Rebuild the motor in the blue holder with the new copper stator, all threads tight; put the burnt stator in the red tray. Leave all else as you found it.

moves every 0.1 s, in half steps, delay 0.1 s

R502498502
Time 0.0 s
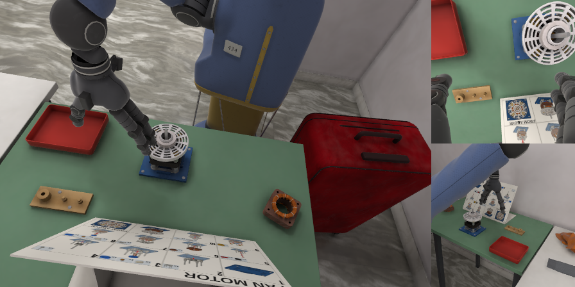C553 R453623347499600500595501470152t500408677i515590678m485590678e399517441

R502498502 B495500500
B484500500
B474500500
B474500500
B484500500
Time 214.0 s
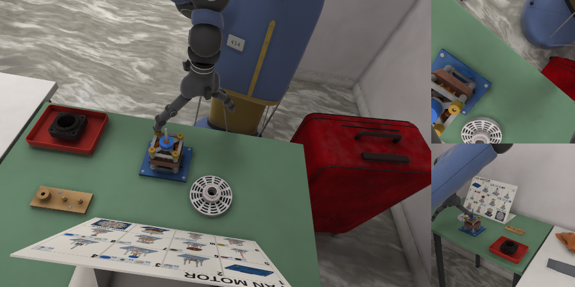C553 R503647384498600499587502548152t500377653i515618661m485619660e415516431

R497504476t500507505e484518493
R487504478t500507505
R479504488
R476504501
R478502513
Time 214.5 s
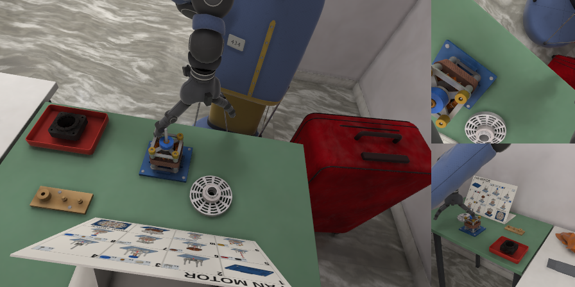C553 R501647379498600499587503549152t500382657i515618661m485619660e416516430

R484502522
R496502529
R507502531
R520502524e495504503
R528502515e503502495
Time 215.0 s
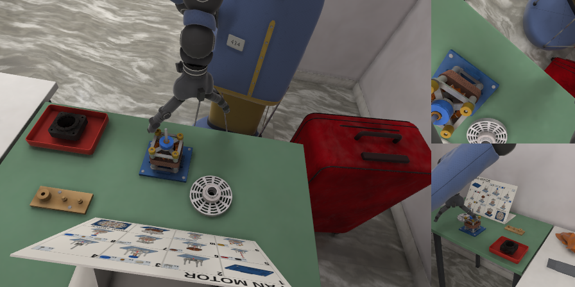C553 R498647384498600499587502549152t500379655i515618661m485619660e411518434

R531502502t500507506e507504484
R530502489t500508506e506508478
R522504481e502512479
R511506475e493518485
R497504476
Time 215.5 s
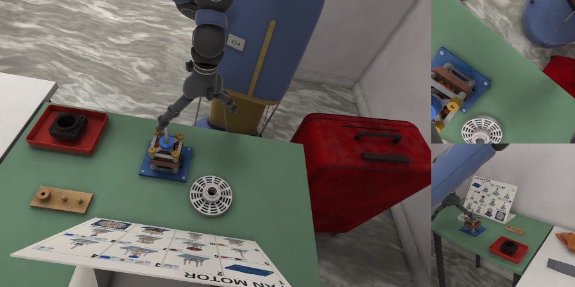C553 R504647383497600498588503548152t500381656i515618661m485619660e417515430

R487504478
R477506489
R473506500
R476504513t500502502
R483504524
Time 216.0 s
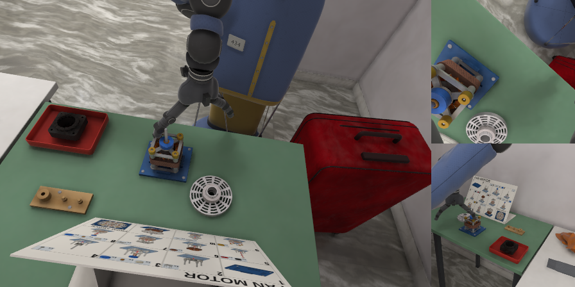C553 R500647379497600499587503550152t500383658i515618661m485619660e415517430

R496502529t500503502
R507502531e483508514
R520502524
R528502516
R533500501t500507505
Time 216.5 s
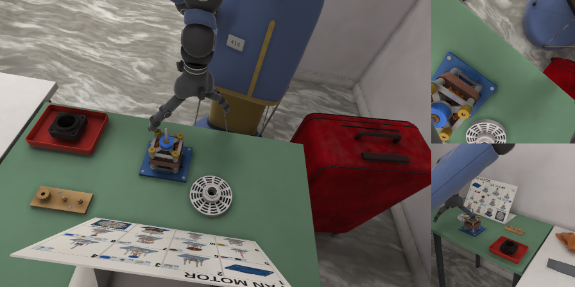C553 R498648385498600499587502549152t500379655i515618661m485619660e412517434

R530502489
R522504479t500507506
R511504475
R497504474t500507505
R487504478e476518503
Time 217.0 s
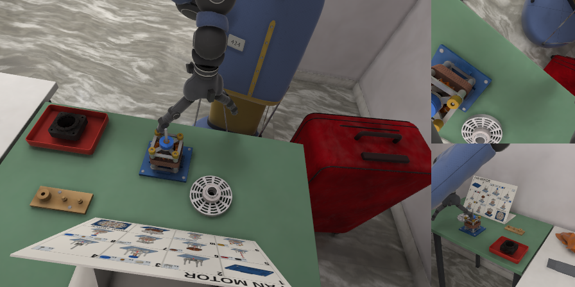C553 R504647382497600498588503548152t500381656i515618661m485619660e417516429

R479506488t500505504e468518513
R476506501t500503503
R476504513
R482502522t500503502
R494502530
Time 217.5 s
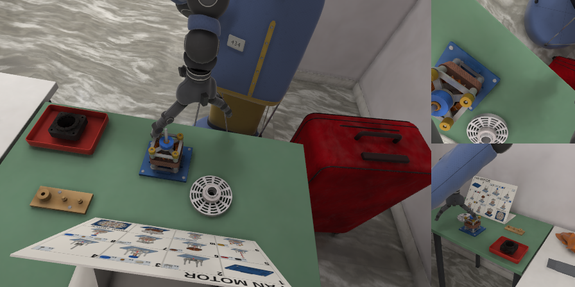C553 R499648379498600499586503550152t500382657i515618661m485619660e414517431

R507502531
R520502524
R528502515
R531502502
R528504490t500507506e508504482
